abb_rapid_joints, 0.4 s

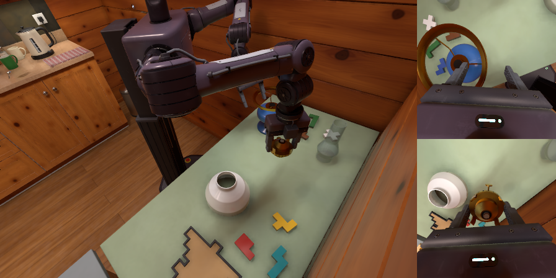R joints 132 58 -130 106 -81 19 -149, 460 -331 1007, 0 0 -100, 98 17 0, 71. L joints 101 28 -101 126 -66 -16 -64, 399 -9 956, 31 -27 -91, -91 -37 -20, 80. Torso joints 719. Base. Camera 325 -776 1501, -15 69 -71, 99 10 -11
T_ROB_R: MoveAbsJ [131.6,58.4,-130.2,105.6,-81.4,18.7,-148.8], vmax, fine, tool0;
T_ROB_R: g_MoveTo 71.3;
T_ROB_L: MoveAbsJ [101.3,28.1,-100.8,126.2,-65.9,-15.5,-63.8], vmax, fine, tool0;
T_ROB_L: g_MoveTo 79.9;
Set_torso [718.7];
Set_base [0.0,0.0,0.0];

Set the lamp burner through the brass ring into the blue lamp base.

T_ROB_R: MoveAbsJ [128.3,53.4,-125.5,108.6,-79.8,19.6,-133.3], vmax, fine, tool0;
T_ROB_R: g_MoveTo 61.6;
T_ROB_L: MoveAbsJ [104.7,35.9,-96.9,131.9,-67.6,-10.6,-63.9], vmax, fine, tool0;
Set_base [0.1,0.1,0.0];
